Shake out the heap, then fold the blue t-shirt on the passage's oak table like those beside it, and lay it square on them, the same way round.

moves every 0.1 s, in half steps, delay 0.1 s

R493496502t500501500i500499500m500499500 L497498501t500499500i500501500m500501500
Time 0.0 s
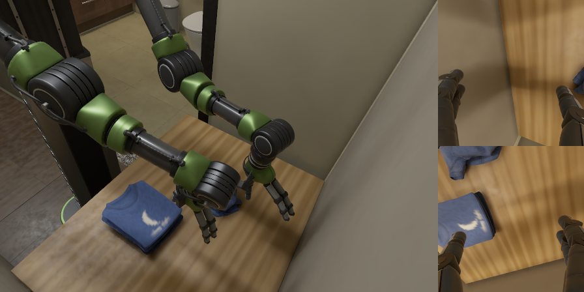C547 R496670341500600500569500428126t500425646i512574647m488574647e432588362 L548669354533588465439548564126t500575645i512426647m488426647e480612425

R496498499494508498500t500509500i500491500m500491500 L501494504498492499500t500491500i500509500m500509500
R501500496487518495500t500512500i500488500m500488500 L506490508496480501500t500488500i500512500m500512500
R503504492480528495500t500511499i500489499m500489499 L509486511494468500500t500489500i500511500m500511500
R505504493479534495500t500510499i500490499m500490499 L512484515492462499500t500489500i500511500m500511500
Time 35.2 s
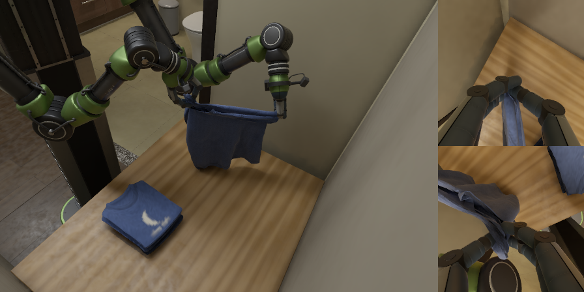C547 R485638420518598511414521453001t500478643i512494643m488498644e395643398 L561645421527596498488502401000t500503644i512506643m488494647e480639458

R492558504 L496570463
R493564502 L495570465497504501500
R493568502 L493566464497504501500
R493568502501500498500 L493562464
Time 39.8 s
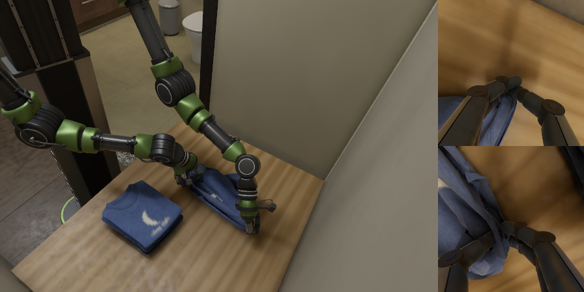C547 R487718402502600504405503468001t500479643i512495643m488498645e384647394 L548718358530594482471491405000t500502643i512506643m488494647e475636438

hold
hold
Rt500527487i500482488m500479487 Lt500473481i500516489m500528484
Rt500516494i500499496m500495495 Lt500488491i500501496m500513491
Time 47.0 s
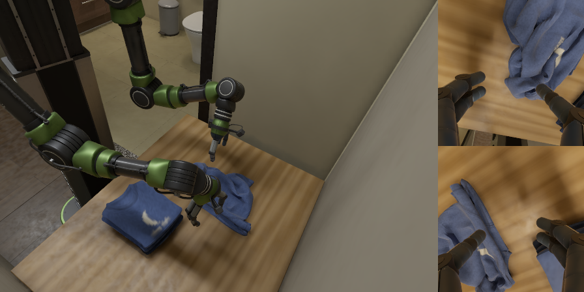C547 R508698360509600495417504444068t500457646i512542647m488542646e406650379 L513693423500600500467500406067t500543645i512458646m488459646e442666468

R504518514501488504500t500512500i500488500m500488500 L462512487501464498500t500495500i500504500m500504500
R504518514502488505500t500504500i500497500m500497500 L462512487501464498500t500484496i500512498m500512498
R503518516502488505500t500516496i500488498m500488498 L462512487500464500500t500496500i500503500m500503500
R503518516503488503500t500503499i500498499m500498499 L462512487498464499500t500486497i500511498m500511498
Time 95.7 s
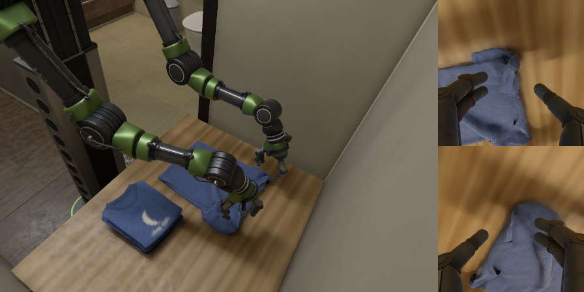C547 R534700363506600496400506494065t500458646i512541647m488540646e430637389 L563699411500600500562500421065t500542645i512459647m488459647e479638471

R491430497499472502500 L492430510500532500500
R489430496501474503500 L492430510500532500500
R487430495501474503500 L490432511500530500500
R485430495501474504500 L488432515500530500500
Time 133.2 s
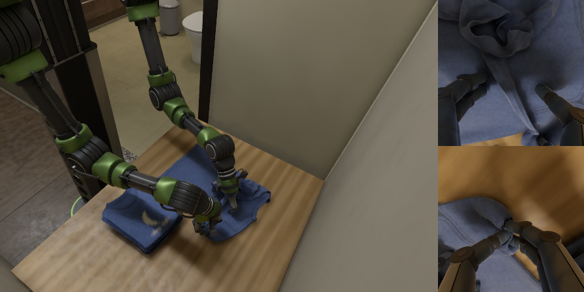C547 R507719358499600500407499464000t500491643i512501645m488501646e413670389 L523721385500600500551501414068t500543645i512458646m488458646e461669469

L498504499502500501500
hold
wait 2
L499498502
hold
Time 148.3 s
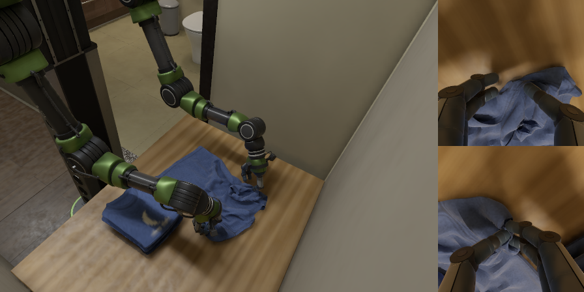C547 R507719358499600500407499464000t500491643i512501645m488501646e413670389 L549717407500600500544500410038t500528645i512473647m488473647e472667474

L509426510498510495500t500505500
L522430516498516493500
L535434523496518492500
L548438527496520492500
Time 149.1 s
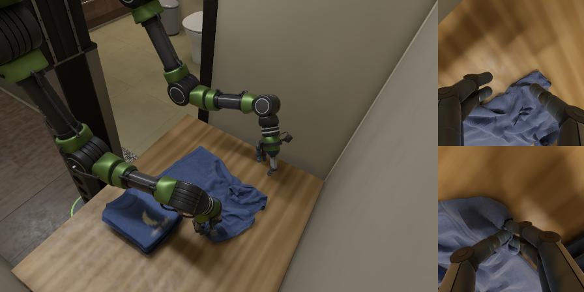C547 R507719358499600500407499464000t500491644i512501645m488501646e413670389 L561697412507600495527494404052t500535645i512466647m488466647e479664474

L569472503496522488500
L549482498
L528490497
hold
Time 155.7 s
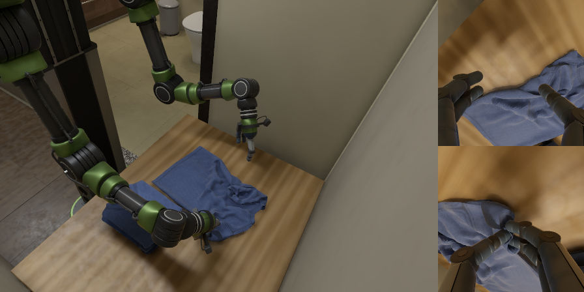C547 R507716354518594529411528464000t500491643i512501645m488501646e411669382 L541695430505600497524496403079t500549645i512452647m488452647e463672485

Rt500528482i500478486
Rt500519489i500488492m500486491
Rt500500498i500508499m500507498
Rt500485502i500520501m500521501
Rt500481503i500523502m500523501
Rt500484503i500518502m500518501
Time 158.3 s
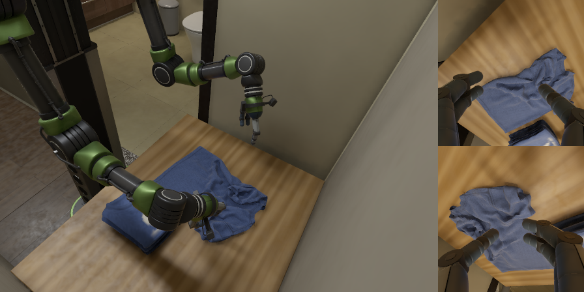C547 R507692354518594529411528464033t500474646i512524647m488525646e411648382 L541671430505600497524496403079t500549645i512452647m488452647e464651485

R499462502e503448497 L497462501e497450501
hold
hold
hold
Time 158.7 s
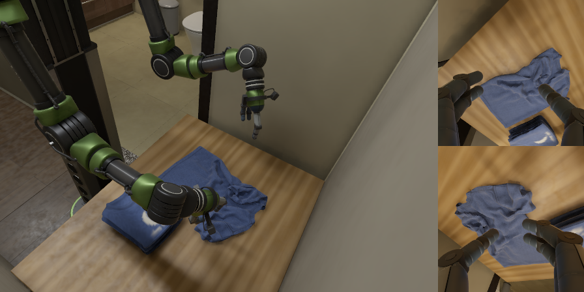C547 R508686354518594529411528464033t500474646i512524647m488525646e411639382 L541665430505600497524496403079t500549645i512452647m488452647e463643485

hold
R481498523495498502500t500494500i500506500m500506500 L484508509500498500500t500494500i500505500m500505500
R465498547487496506500t500493500i500507500m500507500 L468520521t500488500i500511500m500511500
R450498565482494511500 L454530529501496503500t500488500i500511500m500511500
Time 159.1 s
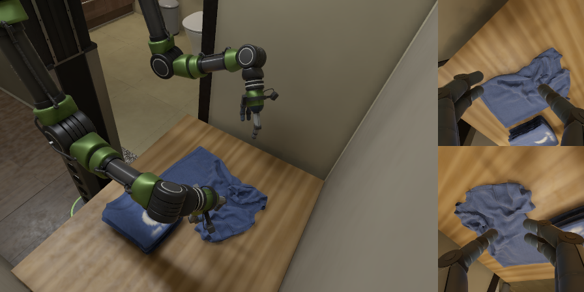C547 R506687357516595527411526462042t500470646i512528647m488529646e409640385 L539667431504600498524497403069t500543646i512457647m488457647e461643486

R445496572480494510500 L448532533t500490500i500511500m500511500
R444498571479494512500 L448534533t500491499i500507499m500507499
R444500570479494512500i500501500 L449536531501498503500t500497500i500503500m500503500
R445502568481494512500 L450536529501496503500t500491499i500507499m500507499
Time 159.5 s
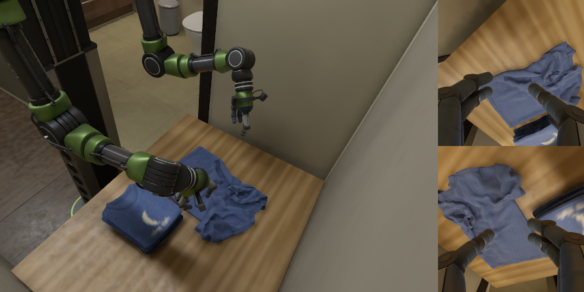C547 R497687368510598515411515457047t500467646i512531647m488532646e400644393 L531672436504600498526497403048t500532645i512467646m488467646e452645491

R443502567481494512500 L450534529t500501500i500501500m500501500
R443502567481494512500 L449534531
R441502566482494511500 L449534531502496501500
R441504566485496507500 L449534531
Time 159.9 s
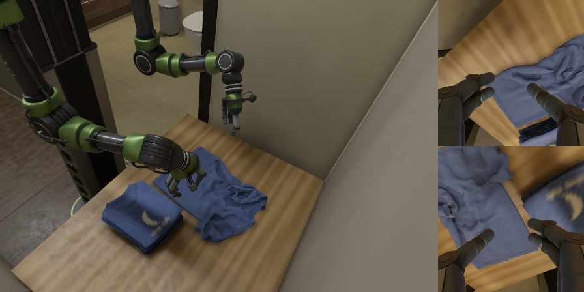C547 R489687377503600506412506453047t500467646i512532647m488532646e393645398 L524678440503600498527498404046t500532645i512469646m488469646e445646495

R440506564490496505500 L449536531501496503500
R440508564 L450536529
R439512561 L449536531
R439514561 L449534531501496503500
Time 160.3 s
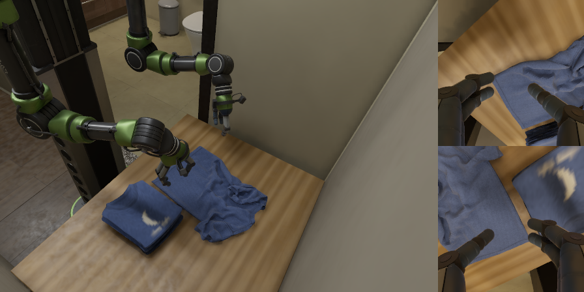C547 R478689389500600500413500451047t500467646i512532647m488532646e380646404 L515684445502600499529499404047t500533645i512468646m488468646e433646500

R437516559 L449534531
R437520559 L449534531
R437522559 L449536531500498500500
R436524556 L450536529500496500500
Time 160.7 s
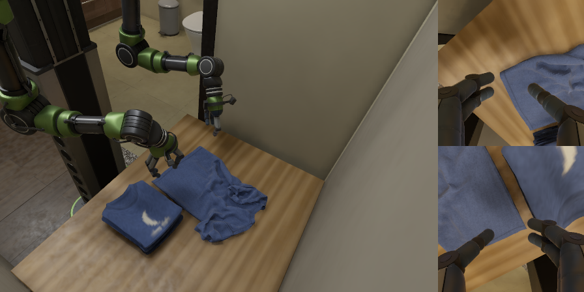C547 R469691398500600500413500451047t500467646i512532647m488532646e371646406 L508690450501600500531499405047t500533645i512468646m488468646e427645504

R439522553 L452534528501496503500
R455516539 L464522519
L479512512
L492504506500500500500
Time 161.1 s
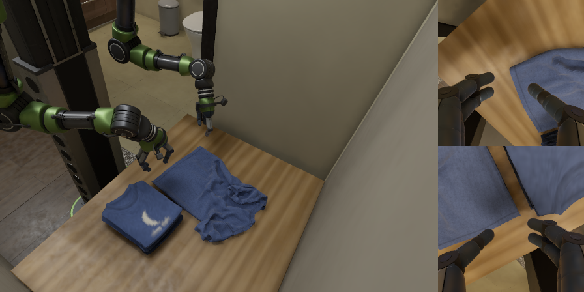C547 R460695406500600500413500451047t500467646i512532647m488532646e359643405 L501695454500600500533500406047t500533645i512468646m488468646e418643508

hold
L500500500
hold
R498508506500506500500t500503500i500498500m500499500 L496508499t500498500i500502500m500502500
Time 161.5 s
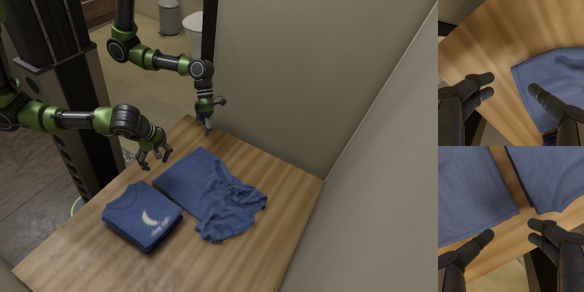C547 R460695406500600500413500451047t500467646i512532647m488532646e358643405 L501695454500600500533500405047t500533645i512468646m488468646e417643508

R499522516500514500500t500509498i500493499m500493499 L492522497500496500500t500490498i500508499m500508499
R498536523500522500500t500503500i500497500m500498500 L489538496500494500500t500497500i500503500m500503500
R500544525500526500500t500499500i500499500 L487546494500494500500t500488497i500510498m500510498
R498548523500528500500 L489550494501494498500t500503502i500498501m500498501
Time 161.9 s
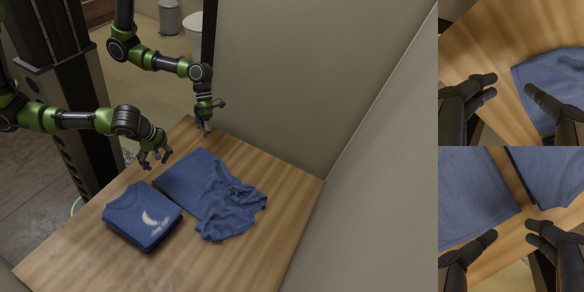C547 R460699408500600500409500459038t500472645i512528646m488528646e358643404 L500699454499600500534500406037t500527644i512473646m488473646e417643508

R499550516500526500500i500501500 L489550496501492498500
R499550510500520500500i500501500 L491552497t500507502i500495501m500495501
R498550506500512500500 L491552497498492499500t500503500
R497552501 L492552497498494499500
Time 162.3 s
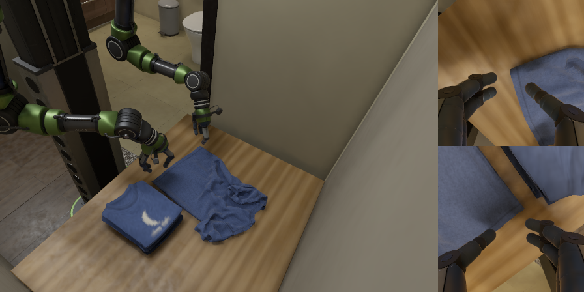C547 R460707411499600500404499471042t500470645i512528647m488529646e357643402 L498707453500600501538500407041t500530646i512472647m488472647e416643510

R498552499 L494550498
R496554499 L496550501
R497554497 L497550501
R497544497 L497544501
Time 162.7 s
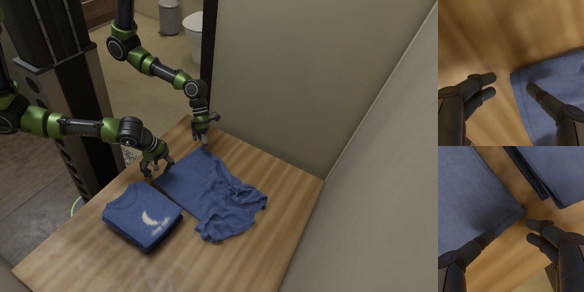C547 R459716411499600500404499473042t500470645i512529647m488529646e358643402 L498716453500600500540500408042t500530645i512471647m488471647e417643510

R496528499
L498512499
hold
hold
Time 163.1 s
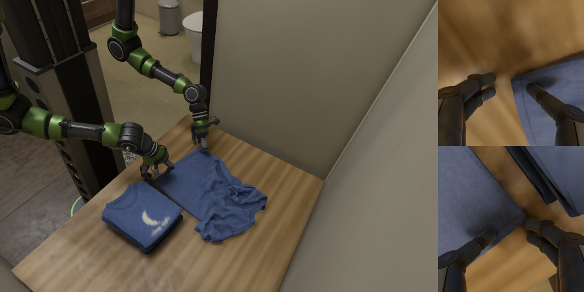C547 R459721410499600500404500473042t500470645i512529647m488529646e359643402 L498720453500600500540500408042t500530645i512471647m488471647e417643510

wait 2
R500502500
L499502502
R500504500
R500504500
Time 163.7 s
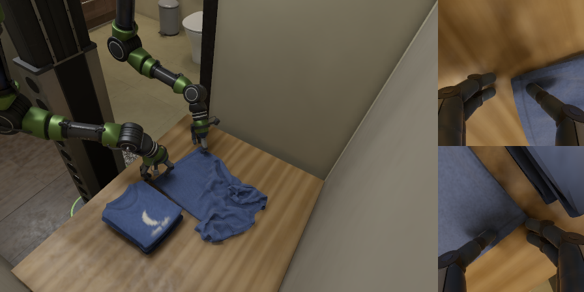C547 R459721410500600500404500473042t500470645i512529647m488529646e359643402 L498721453500600500540500408042t500530645i512471647m488471647e417643510

R498506499 L498502499
R498506499
hold
Rt500499501 L500502500
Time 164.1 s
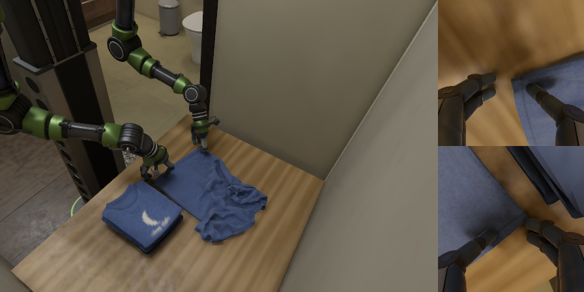C547 R459721410500600500404500473041t500470645i512529647m488529646e359643402 L497721453500600500540499408042t500530645i512471647m488471647e418643510

hold
L500502500
hold
Lt500501501
hold
Rt500498501
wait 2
R498504499t500505500i500495500m500495500 Lt500495500i500505500m500505500
Lt500494500
Rt500505500i500495500 Li500505500m500505500
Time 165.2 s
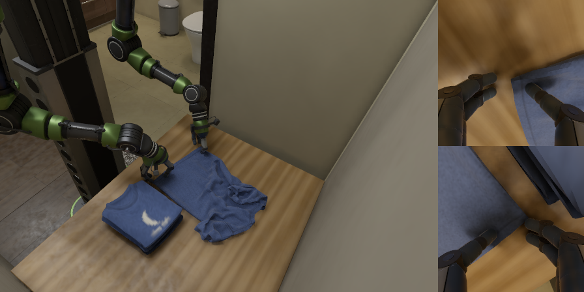C547 R459721410501600500404501473038t500472646i512527647m488527646e359643402 L498721452501600499540499408037t500528646i512473647m488473647e418643510

Rt500505500i500495500m500495500 Lt500494500i500505500m500505500
Rt500505500i500495500 Lt500494500i500505500m500505500
R496506501t500505500i500495500m500496500 Lt500494500i500505500m500505500
Rt500505500i500495500m500496500 Lt500494500i500505500m500505500
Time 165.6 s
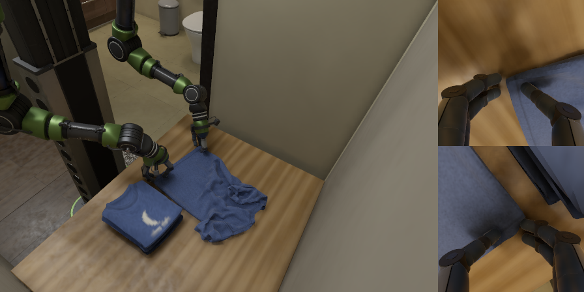C547 R460721410501600500404501473026t500477645i512520647m488521646e359643402 L498721452501600499540499408024t500521646i512480647m488480647e418643510

Rt500505500i500495500m500496500 Lt500494500i500505500m500505500
Rt500505500i500495500m500496500 Lt500494500i500505500m500505500
Rt500505500i500495500m500496500 Lt500494500i500505500m500505500
R494504500t500505500i500495500m500496500 Lt500494500i500505500m500505500
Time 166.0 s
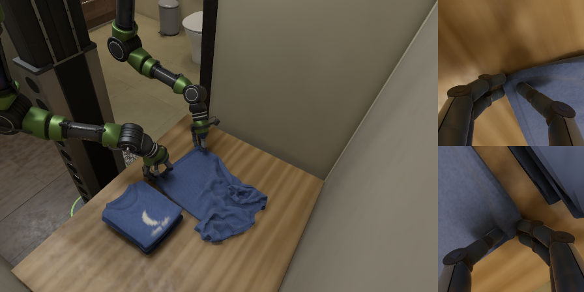C547 R460721411501600500404501473018t500481645i512515647m488517646e359643402 L498721452500600499540499408013t500515646i512485647m488485647e418643510

Rt500499500i500495500m500496500 Lt500494500i500505500m500505500
Ri500495500m500495500 Lt500494500i500505500m500505500
R496506499i500495500m500495500 Lt500494500i500506500m500505500
Ri500494500m500495500 Lt500493500i500506500m500505500
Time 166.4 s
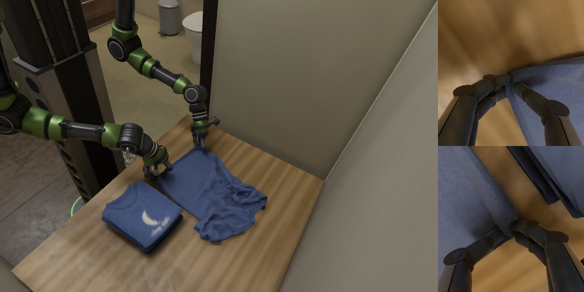C547 R459721410500600500404500473011t500482645i512509647m488511646e359643402 L498721452500600499540499408001t500509646i512491647m488491647e418643510

Ri500494500m500495500 Lt500498499i500506499m500506499
Ri500494500m500495500 Li500507499m500507499
Ri500495500m500495500 Li500508499m500507499
Rm500495500 Lt500496499i500503499m500502499
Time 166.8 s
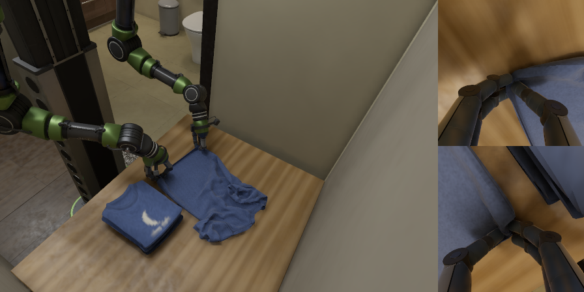C547 R459721410500600500404500473006t500482645i512503647m488507647e359643402 L498721452500600499540499408000t500510646i512494648m488494648e418643510

Rm500495500 Lt500488495i500507496m500507496
Rt500502500i500496498m500498499 Lt500481491i500513493m500512493
Rt500510497i500491495m500493496 Lt500478488i500516491m500516492
Rt500516494i500487493m500489494
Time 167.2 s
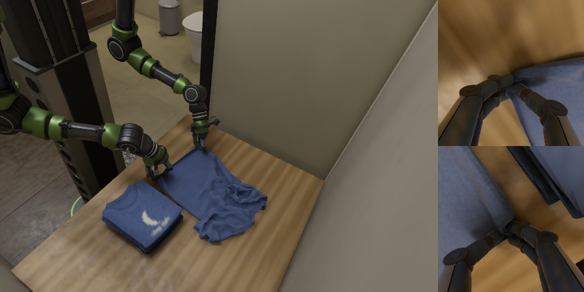C547 R459721410500600500404500473001t500482645i512500646m488502646e359643402 L498721452500600499540499408000t500508646i512495647m488495647e418643510

Rt500517493i500487493m500489494
hold
R496504501
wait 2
L499500502
R496494499e500490500 L499492502e500490500
R496478499e500474500 L499476502e500474500
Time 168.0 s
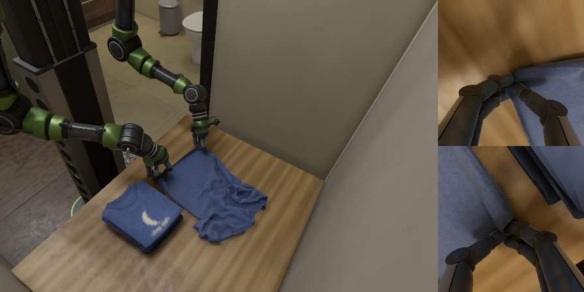C547 R460722410500600500404500473000t500486644i512498645m488496643e359644402 L498721452500600499540499408000t500507645i512495647m488496647e418643510

R496456499e498458499 L499456502e500458500
R497438501e498448499 L497438501e497448501
R497434501e496444499 L497434501e497444501
R497438501e498444499 L498436499e499444502
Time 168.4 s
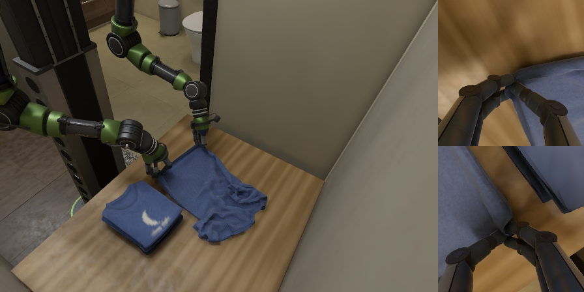C547 R459714410500600500404500473000t500486644i512498645m488496643e359636402 L497714453500600500540500408000t500507645i512495647m488496646e417635510

R498444499e500444500 L500442500e500444500
R500446500e500444500 L500446500e502444501
R500454500e502444501 L500454500e503444499
R500468500e502456501 L500468500e503456499
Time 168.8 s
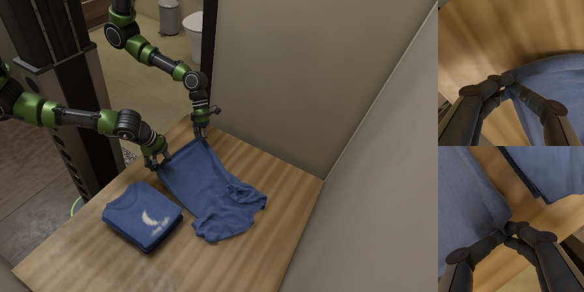C547 R459706410500600500404500473000t500486644i512498645m488496643e359629402 L497705452500600500540500408000t500507645i512495647m488496646e417629510

hold
hold
R497498501
hold
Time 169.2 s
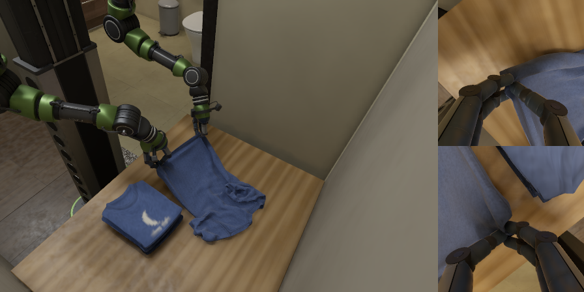C547 R459702410500600500404500473000t500486644i512498645m488496643e359624402 L498701452500600500540500408000t500507645i512495647m488496646e418623510

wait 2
R516482491499502497500 L513482494499498497500
R532466479498504495500 L528466486498496495500
R548452472496504492500 L539452478496494494500
R551448469496504492500 L545446475496494494500
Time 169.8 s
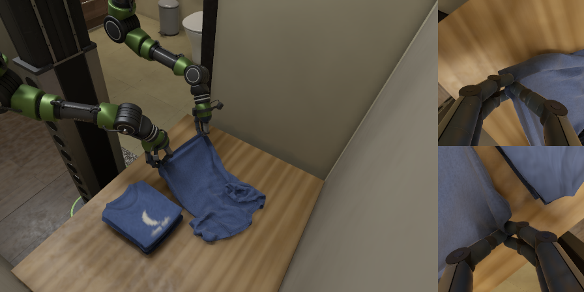C547 R463698408502600499403502474000t500486644i512498645m488496643e361624403 L501697451502600499542498409000t500507645i512495647m488496646e419624509

R551448469496504492500 L545444475496496494500
R551446469496506492500 L545444475496496492500
R550446471496506494500 L545444475496496492500
R550444471496506494500 L542444476496494492500
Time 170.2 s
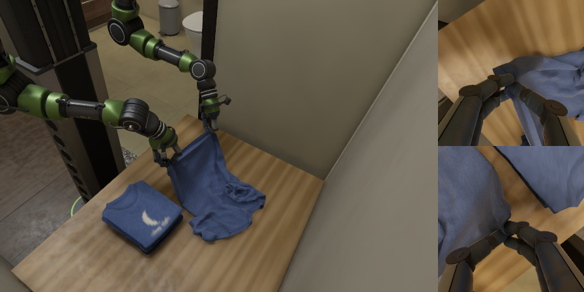C547 R471691403505600498403505476000t500486644i512498645m488496643e365625404 L508689447505600497544495410000t500507645i512495647m488496646e422624507

R548444472496504494500 L542442476496494492500
R548444472494504492500 L542442476496494494500
R548444472494504492500 L542442476494496494500
R548444472496504492500 L542442476494496494500
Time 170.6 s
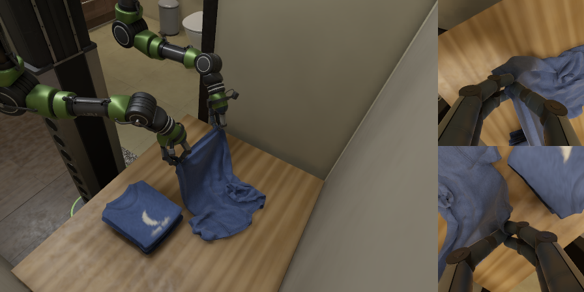C547 R479682399509599495403508479000t500486644i512498645m488496643e370626404 L515680443509599495546491412000t500507645i512495647m488496646e426625505

R546442471496504492500 L539442478496496492500
R546442471496506492500 L539440478496494494500
R546440471496506494500 L539440478498494495500
R546442471498506495500 L539438478498496495500
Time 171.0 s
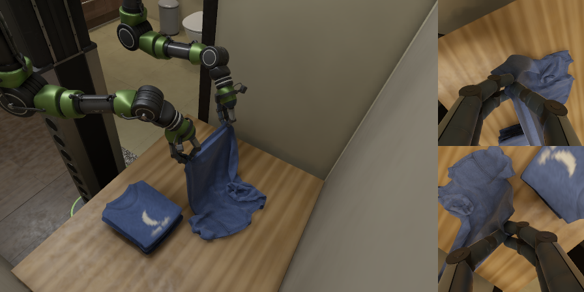C547 R488673394513599493402511481000t500487643i512498645m488496643e377626404 L522671439513599492548487413000t500507645i512495647m488496646e431626502

R546440471498506495500 L539438478498496495500
R546440471499506496500 L539440480497496497500
R546440471498506495500 L539440480497496497500
R546440471498506495500 L537438479497496497500
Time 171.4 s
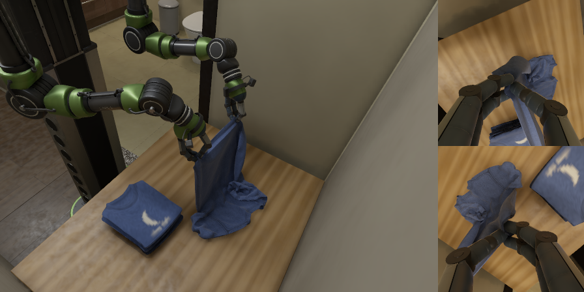C547 R496663389515598491402514484000t500487643i512498645m488496643e384626403 L529661435515598491550485415000t500507645i512495647m488496646e438626498

R545440473498508495500 L537436479495496496500
R543438473499508496500 L537436479495496496500
R543436473499508496500 L537438479498496495500
R541436472499506496500 L537436479498496495500
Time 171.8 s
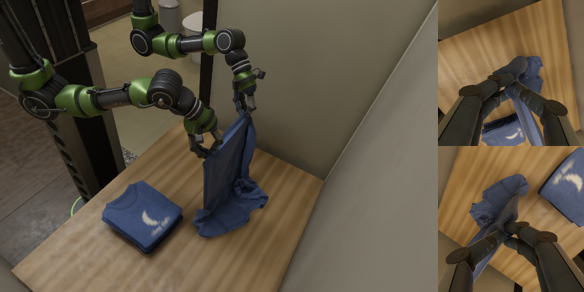C547 R504652384518598490402516489000t500487643i512498645m488496643e395625401 L536650431518598489552481416000t500507645i512495647m488496646e446626493

R541436474498506495500 L534436480498496495500
R538436475498506495500 L532436479497496497500
R538436477498506495500 L532434481497496497500
R538434477498506495500 L532434481497496497500
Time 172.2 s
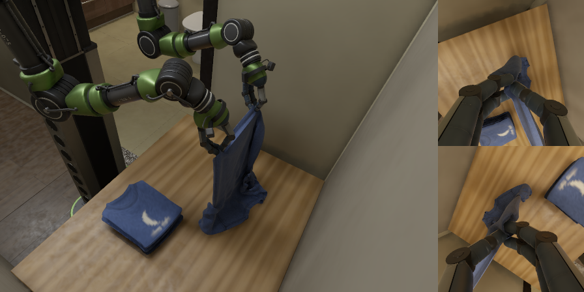C547 R511642380520597488402519492000t500487643i512498645m488496643e404624399 L542640427520597488553479418000t500507645i512495647m488496646e454625489

R536434476499506496500 L532434481
R533432478499506496500 L530434481499498497500
R533430478 L529432483499498497500
R533430478499504497500 L529432483497498497500
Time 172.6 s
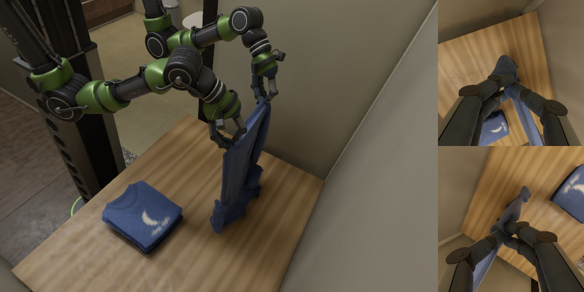C547 R517633376522597488402521494000t500487643i512498645m488496643e410622398 L547631425521597487554477419000t500507645i512495647m488496646e460623485

R531430479499504497500 L529432483
R530428481499504497500 L529432483499498497500
R529428483499504497500 L527430484499496497500
R527426482499504497500 L525430483
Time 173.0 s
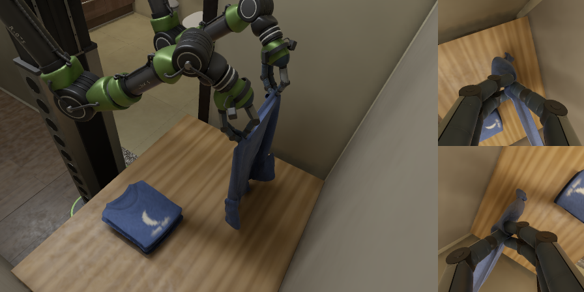C547 R522621373522597487403522496000t500487643i512498645m488496643e420618395 L553620422523596486555476420000t500507645i512495647m488496646e468620480

R527426482499504496500 L525430483
R526424481 L525430483498498499500
R526424481499504497500 L524428485497498497500
R526424481499504497500 L524428485
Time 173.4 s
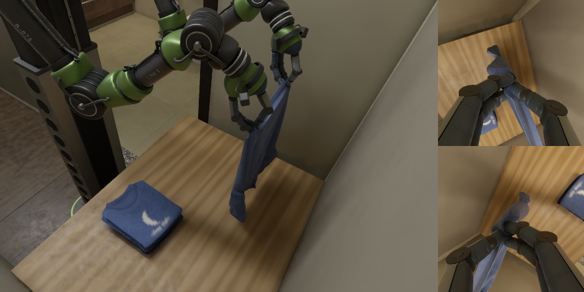C547 R528608370524596486403524498000t500487643i512498645m488496643e431612392 L558607418524596486556475421000t500507645i512495647m488496646e478614474

R523422483499504497500 L524428487497498497500
R520426484499504496500 L522430486
R512446489 L514450490498498499500
hold
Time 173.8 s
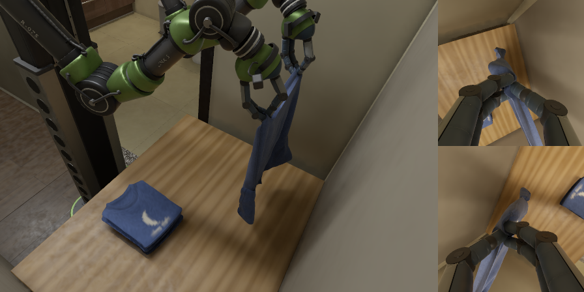C547 R532598367525596485403525500000t500487643i512498645m488496643e437607390 L561597416525596485556473422000t500507645i512495647m488496646e484610471

L498488499500498500500
L497494501
hold
R497496501
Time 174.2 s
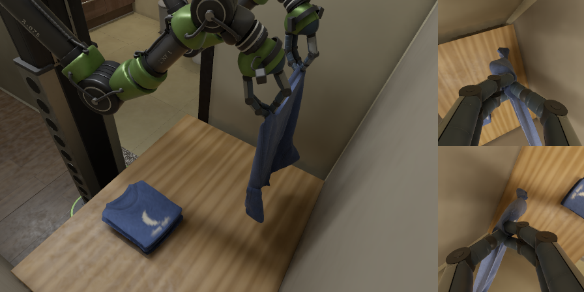C547 R532595367526596485403526500000t500487643i512498645m488496643e439605390 L562595416525596485557473422000t500507645i512495647m488496646e486608469

hold
R498498499
hold
hold
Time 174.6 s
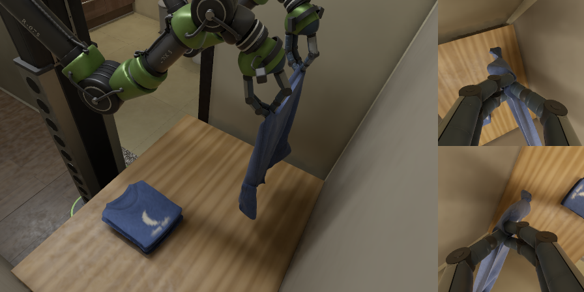C547 R533595367526596485403526500000t500487643i512498645m488496643e439605390 L562595416525596485557473422000t500507645i512495647m488496646e486608469

hold
hold
hold
hold
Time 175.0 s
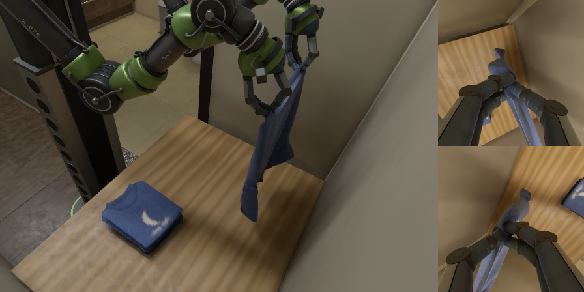C547 R533595367526596485403526500000t500487643i512498645m488496643e439605390 L562595416525596485557473422000t500507645i512495647m488496646e486608469

hold
hold
hold
hold
